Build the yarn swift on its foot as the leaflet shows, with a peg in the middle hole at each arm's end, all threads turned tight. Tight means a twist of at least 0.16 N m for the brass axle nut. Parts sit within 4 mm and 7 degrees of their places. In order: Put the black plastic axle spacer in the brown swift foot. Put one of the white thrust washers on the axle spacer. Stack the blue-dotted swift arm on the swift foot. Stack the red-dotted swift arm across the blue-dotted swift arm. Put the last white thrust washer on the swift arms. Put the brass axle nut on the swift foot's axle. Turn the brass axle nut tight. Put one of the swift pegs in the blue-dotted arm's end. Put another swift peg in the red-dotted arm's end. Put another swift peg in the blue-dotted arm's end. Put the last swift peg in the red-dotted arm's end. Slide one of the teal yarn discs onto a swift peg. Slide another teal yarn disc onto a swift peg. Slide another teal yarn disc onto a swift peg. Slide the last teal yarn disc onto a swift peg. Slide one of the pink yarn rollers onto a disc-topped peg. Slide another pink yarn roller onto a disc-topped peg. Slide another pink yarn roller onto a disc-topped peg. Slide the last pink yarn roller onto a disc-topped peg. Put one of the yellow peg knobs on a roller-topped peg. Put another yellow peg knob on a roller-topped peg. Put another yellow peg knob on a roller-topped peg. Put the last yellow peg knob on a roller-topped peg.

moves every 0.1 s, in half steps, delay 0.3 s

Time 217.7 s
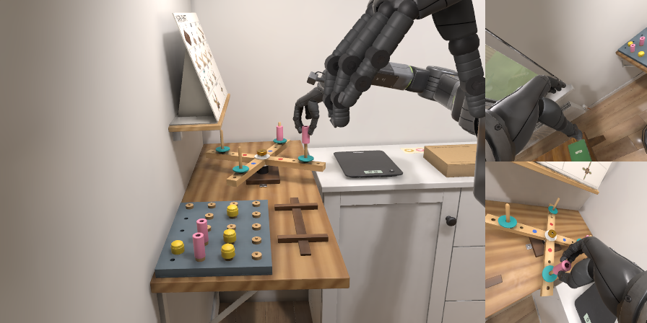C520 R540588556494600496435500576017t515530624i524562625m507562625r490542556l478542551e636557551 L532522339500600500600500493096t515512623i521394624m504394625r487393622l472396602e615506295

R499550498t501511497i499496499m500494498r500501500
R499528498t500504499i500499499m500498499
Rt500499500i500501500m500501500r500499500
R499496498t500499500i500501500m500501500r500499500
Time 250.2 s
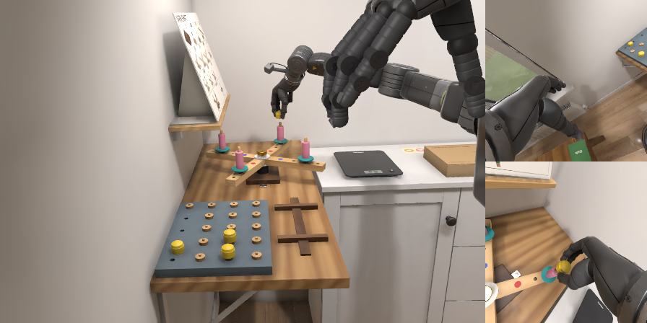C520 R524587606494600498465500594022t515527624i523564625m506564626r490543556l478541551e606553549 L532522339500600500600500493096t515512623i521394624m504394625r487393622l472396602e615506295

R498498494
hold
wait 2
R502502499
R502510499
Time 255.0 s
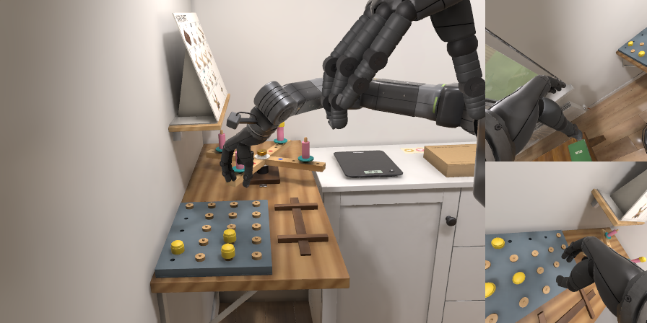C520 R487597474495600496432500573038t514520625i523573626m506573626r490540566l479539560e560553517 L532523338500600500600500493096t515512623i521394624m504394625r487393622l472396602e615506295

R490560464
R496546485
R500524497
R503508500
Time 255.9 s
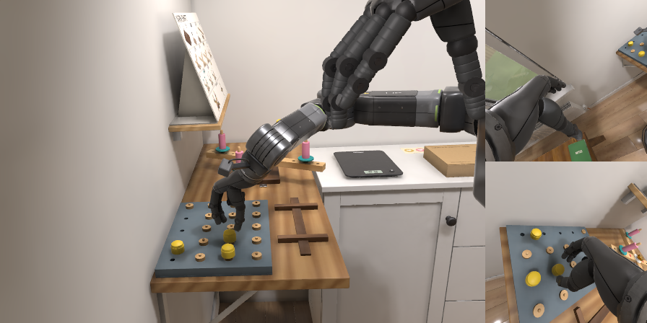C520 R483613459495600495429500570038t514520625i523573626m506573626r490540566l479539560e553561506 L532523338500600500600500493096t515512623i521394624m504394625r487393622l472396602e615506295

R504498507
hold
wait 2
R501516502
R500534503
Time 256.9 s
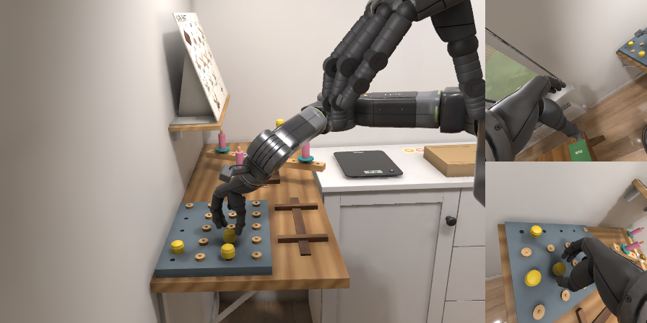C520 R483617460495600495429500570038t514520625i523573626m506573626r490540566l479539560e553562507 L532523338500600500600500493096t515512623i521394624m504394625r487393622l472396602e615506295

R503502500t500505500i500494500m500494500
Rt500505500i500494500m500494500
Rt499500500i500494500m500496500
R503500503t500507498i500497499m500497498l500500499
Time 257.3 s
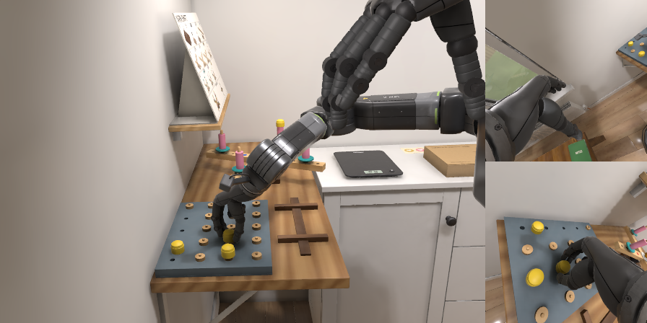C520 R483621460495600495429500570028t515525625i523568626m506567626r490540566l479539560e553565506 L532523338500600500600500493096t515512623i521394624m504394625r487393622l472396602e615506295

Rt501514496i499495498m500495497r500500498l500500498
Rt502521494i499494497m500493496r500500497l501500497
Rt502518495i499493498m500492497r500500497
R501488502t502518495i499491498m500491497r500500497l501501497
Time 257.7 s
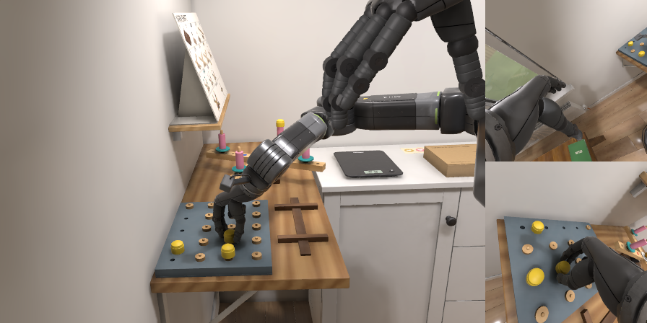C520 R483622460495600495429500570024t515526624i524565626m506565626r490540565l479539559e553565506 L532523338500600500600500493096t515512623i521394624m504394625r487393622l472396602e615506295

R501470502r500500497
R509450513i498491497r500500497l500500498
R521436537r500500497l500500498
R538436563
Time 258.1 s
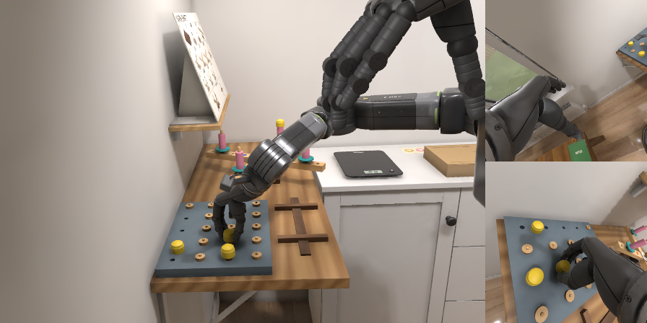C520 R483621460495600495429500570023t515527624i524565626m506565625r490540562l479539556e553565506 L532523338500600500600500493096t515512623i521394624m504394625r487393622l472396602e615506295

R549442582r500501498l500501498
R556452594
R560456599
R561462600r500501498l500501499
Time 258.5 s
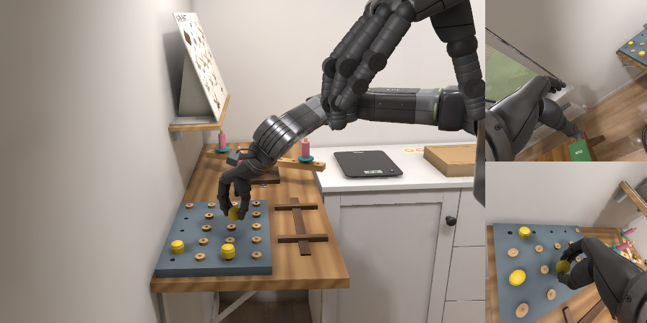C520 R488609468495600495429500570023t516527624i524565625m506564626r490540559l479540553e557559513 L531523338500600500600500493096t515512623i521394624m504394625r487393622l472396602e615506295

R561466600
R561468603
R560468601r499502499l500501499
R561468600
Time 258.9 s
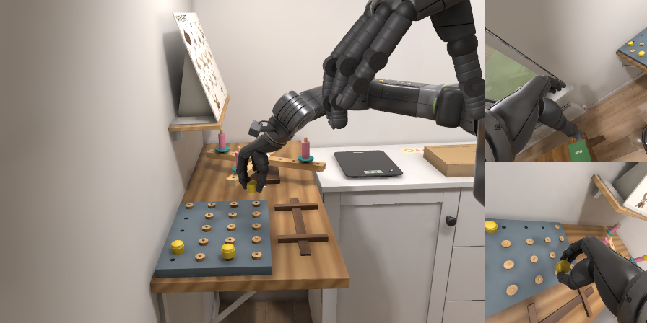C520 R501601490495600495429500570023t516527624i524565625m506564626r491541557l478541552e575555533 L532523338500600500600500493096t515512623i521394624m504394625r487393622l472396602e615506295

R561470600
R561470603
R560472601
R560474601
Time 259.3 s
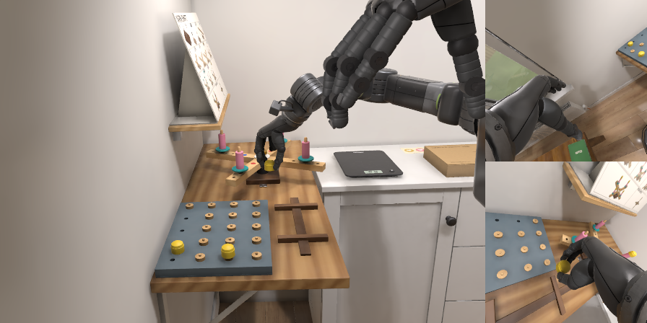C520 R513595510495600495429500570023t516527624i524565625m506564626r490543556l478542551e594554545 L532523338500600500600500493096t515512623i521394624m504394625r487393622l472396602e615506295

R560474599
R560474601
R560476601
R559480597
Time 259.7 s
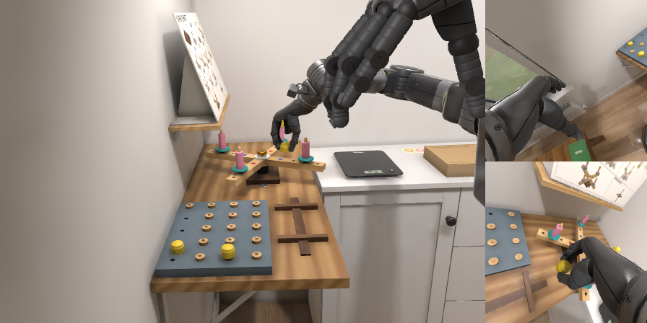C520 R525589530495600495429500570023t516527624i524565625m506564626r490543556l478542551e614555551 L532522339500600500600500493096t515512623i521394624m504394625r487393622l472396602e615506295

R553486587
R540494568
R526504549
R514508525
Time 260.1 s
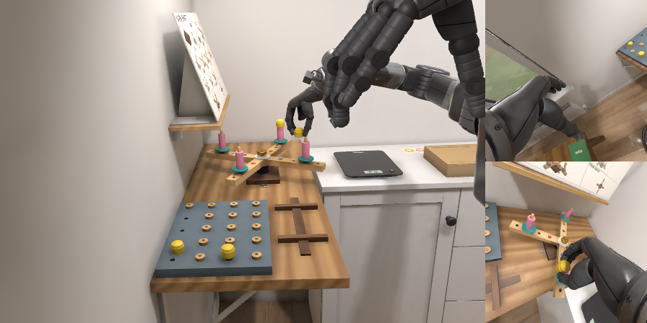C520 R535586547495600495429500570023t516527624i524565625m506564626r490543556l478542551e628556552 L532522339500600500600500493096t515512623i521394624m504394625r487393622l472396602e615506295

R505506509
hold
R497500500
hold
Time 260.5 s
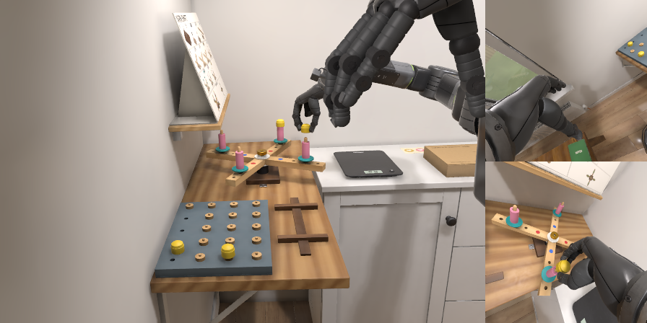C520 R541587556495600495429500570023t516527624i524565625m506564626r490543556l478542551e637557551 L532522339500600500600500493096t515512623i521394624m504394625r487393622l472396602e615506295

hold
R497506497
R496512495
R497520497
R499524498
R499528498
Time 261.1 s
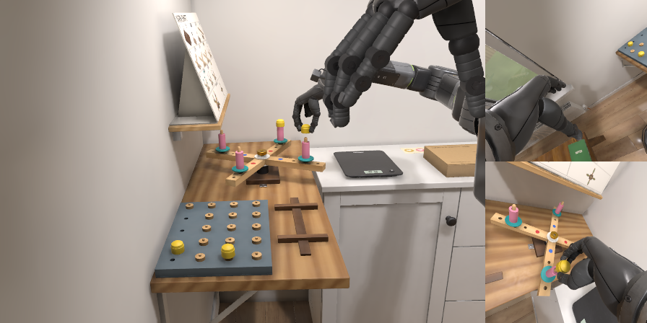C520 R540588556495600495429500570023t516527624i524565625m506564626r490543556l478542551e637557551 L532522339500600500600500493096t515512623i521394624m504394625r487393622l472396602e615506295

R499526498
R497516500
hold
hold
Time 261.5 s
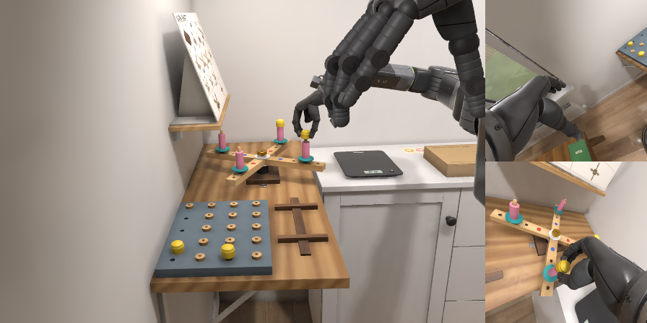C520 R540592556495600495429500570023t516527624i524565625m506564626r490543556l478542551e638557551 L532522339500600500600500493096t515512623i521394624m504394625r487393622l472396602e615506295

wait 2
R497498497
R496500495
R495500494
hold
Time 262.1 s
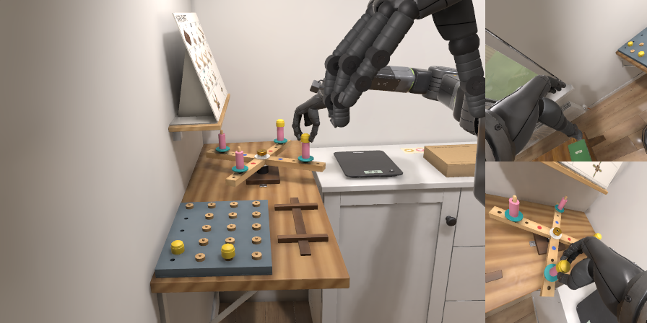C520 R540594556495600495429500570023t516527624i524565625m506564626r490543556l478542551e638557551 L532522339500600500600500493096t515512623i521394624m504394625r487393622l472396602e615506295

hold
hold
R499498498t501513497i499494499m500494498
R499496498t500504499i500498499m500498499
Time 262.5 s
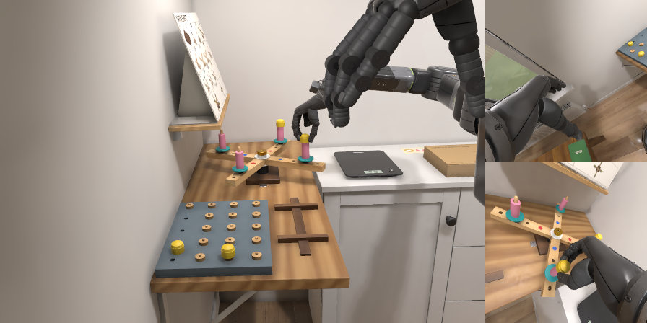C520 R540594555495600495429500570023t516527624i524565625m506564626r490543556l478542551e638557551 L532522339500600500600500493096t515512623i521394624m504394625r487393622l472396602e615506295

Rt500499500i500501500m500501500
R497494500t500499500i500501500m500501500
Rt500498500i500502500m500502500
R499490498t500498500i500502500m500502500
R499472498t500494500i500506500m500508500r500499502l500499501
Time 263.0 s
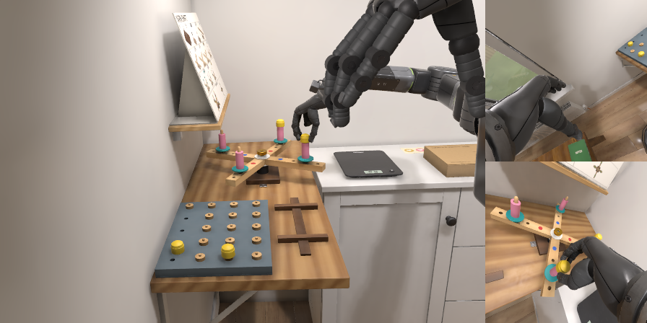C520 R540594555495600495429500570025t516526624i524566625m506565626r490543556l478542551e638557551 L532522339500600500600500493096t515512623i521394624m504394625r487393622l472396602e615506295

R495450491t500495500m500507500r500499504l501498503
R478454458t500497500l501498506
R458472420r500499506l500499504
R445494395
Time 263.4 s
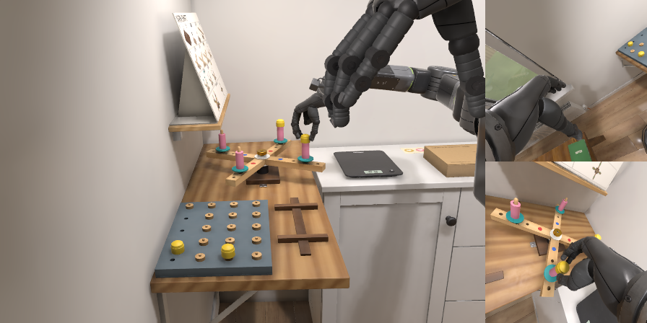C520 R540591555495600495429500570034t515522624i524571625m506571626r490542557l478542551e636557551 L532522339500600500600500493096t515512623i521394624m504394625r487393622l472396602e615506295

R442504392r500499505l500500502
R442510392m500499500r500499503e408486494 Le500500500
R443512393r500500502
R445510392r500500501l501500501
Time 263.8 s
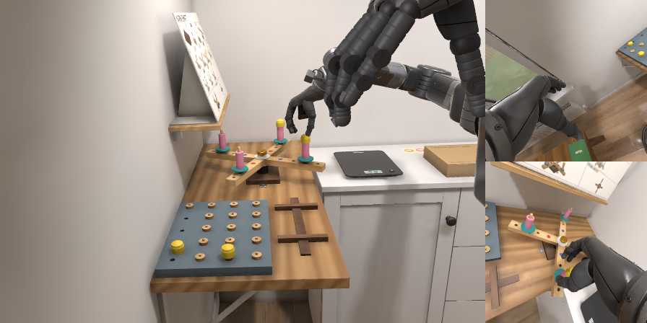C520 R532586540495600495429500570039t515520624i524573625m506574626r490541563l478540556e622556552 L532522339500600500600500493096t515512623i521394624m504394625r487393622l472396602e615506295

R445514392
R445514392500498500500l500500501
R445516392
R445516392l500499501e396490449
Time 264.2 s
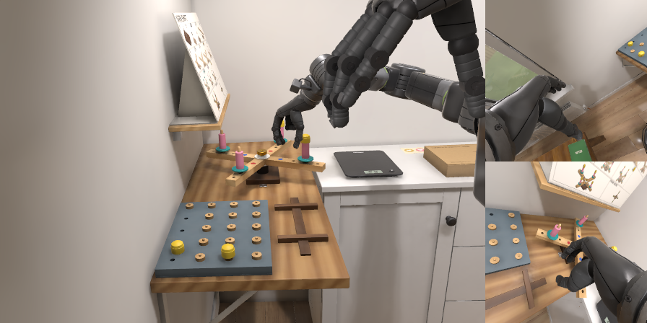C520 R521588519495600495429500570038t515520624i524573625m506573626r490540566l478540558e602553548 L532522339500600500600500493096t515512623i521394624m504394625r487393622l472396602e615506295

R446518393e401488442
R446518393e403496435
R447518395e409504430
R446520393e411504420
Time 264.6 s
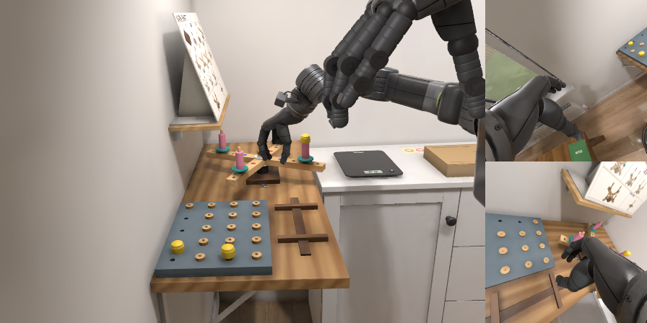C520 R511591500495600495428500570038t515520624i524573625m506573626r490540566l478540559e587553541 L532522338500600500600500493096t515512623i521394624m504394625r487393622l472396602e615506295

R445518395
R447526395
R449526397
R449530397
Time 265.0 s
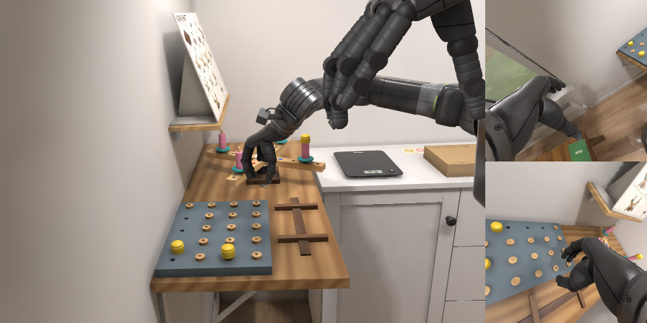C520 R499596476495600495429500570038t515520624i524573625m506573626r490540566l478539559e564552523 L532522338500600500600500493096t515512623i521394624m504394625r487393622l472396602e615506295

R451536402
R457544416
R467550436
R480548462
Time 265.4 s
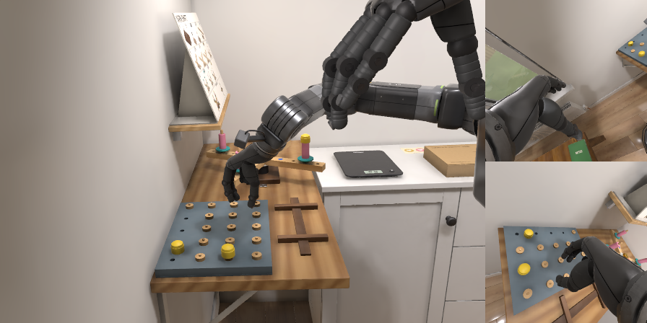C520 R489602456496600495429500570038t515520624i524573625m506573626r490540566l478539559e552555504 L532523338500600500600500493096t515512623i521394624m504394625r487393622l472396602e615506295

R493538482
R499522496
hold
hold
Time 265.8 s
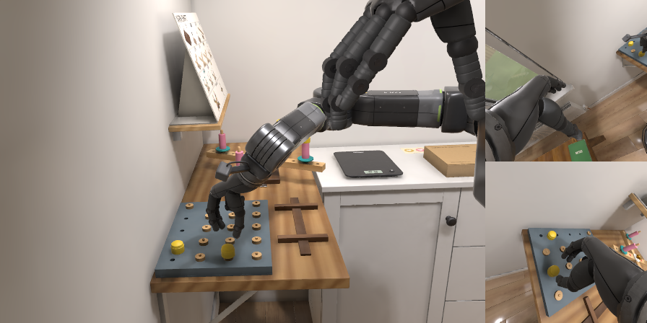C520 R483611444496600495428500570038t515520624i524573625m506573626r490540566l478539559e548560494 L531523338500600500600500493096t515512623i521394624m504394625r487393622l472396602e615506295

hold
hold
R503498503
R505498506
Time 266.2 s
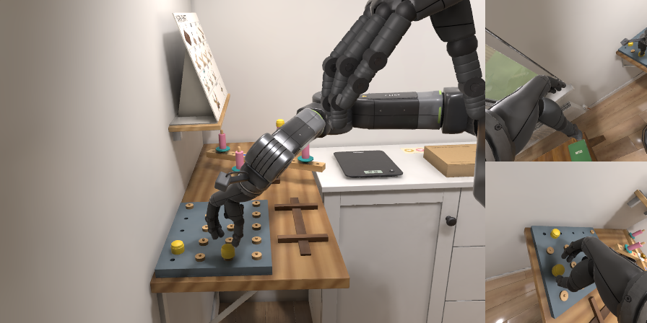C520 R482613443495600495428500570038t515520624i524573625m506573626r490540566l478539559e548560493 L532523338500600500600500493096t515512623i521394624m504394625r487393622l472396602e615506295

hold
hold
hold
R503516503
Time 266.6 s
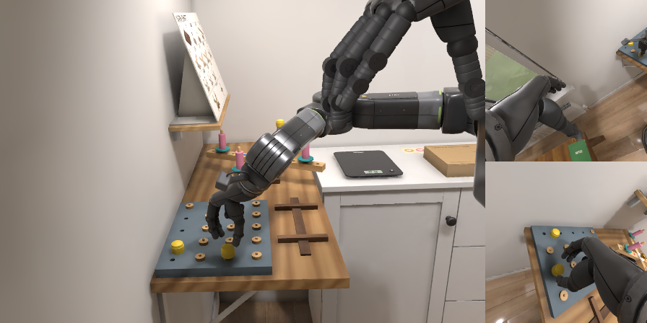C520 R483613444495600495428500570038t515520624i524573625m506573626r490540566l478539559e548560494 L532523338500600500600500493096t515512623i521394624m504394625r487393622l472396602e615506295

R503532503
R503540503
R500532503t500503500i500497500m500496500
R501520502t500505500i500495500m500494500
R501510502i500495500m500494500
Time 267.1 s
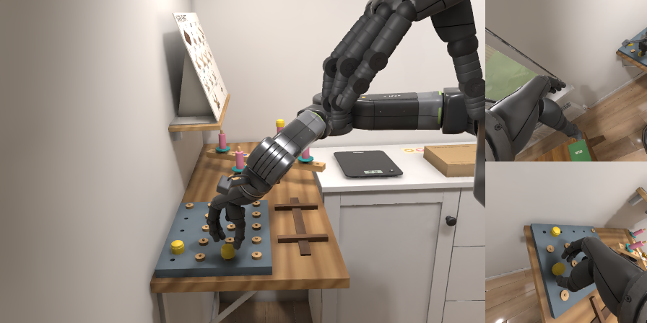C520 R483618444495600495428500570038t515520624i524573625m506573626r490540566l478539559e548563494 L532523338500600500600500493096t515512623i521394624m504394625r487393622l472396602e615506295

Rt500504500i500495500m500494500
R501500502t500504500i500495500m500494500
Rt499504500i500495500m500494499
Rt499500500m500499499
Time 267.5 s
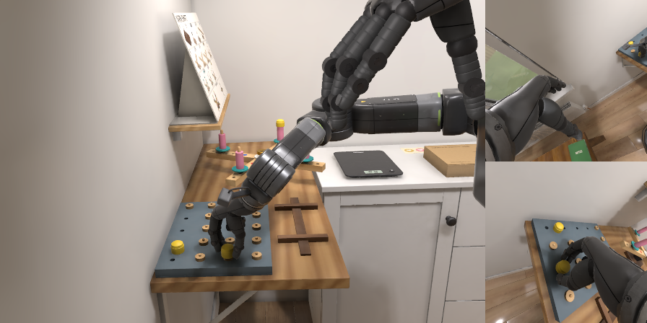C520 R483621444495600495428500570029t515524624i524569625m506568626r490540566l478539559e548564494 L531523338500600500600500493096t515512623i521394624m504394625r487393622l472396602e615506295

Rt500507498i499497499m500496498r500500499
Rt501514496i499495498m500494497r500500497l501501498
Rt502517496i499494498m499492497
R501488502t501513497i499495498m499494498r500500497l501501497
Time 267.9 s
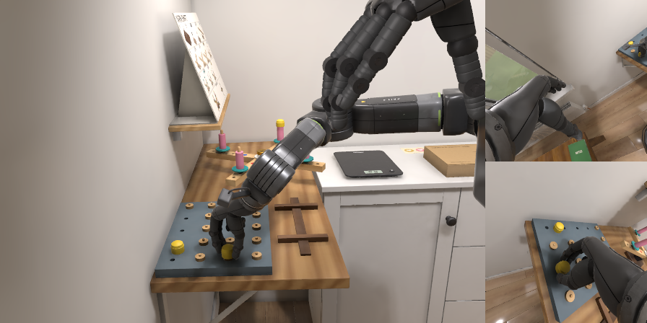C520 R483622444495600495428500570025t515524625i524564626m506564626r490540566l478539559e548564494 L532523338500600500600500493096t515512623i521394624m504394625r487393622l472396602e615506295

R503470503t501512497r500500497
R507450515500502500500m500494498l500500498
R515438537500506500500r500500497l500500498
R523434564500508500500
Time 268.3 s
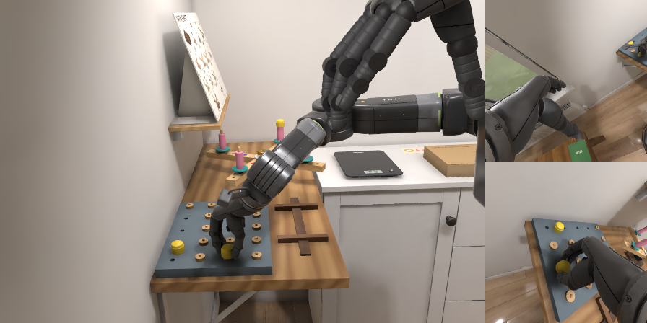C520 R483621444495600495428500570023t515526624i524565625m506564625r490540563l479540557e548564494 L532523338500600500600500493096t515512623i521394624m504394625r487393622l472396602e615506295

R527438587500510500500i499494499r500501497l500501498
R527446603500512500500r500501497l500501498
R525456610500516500500l500501498
R522458612500516500500t501513497i499493498m500493498r500501498l500501498
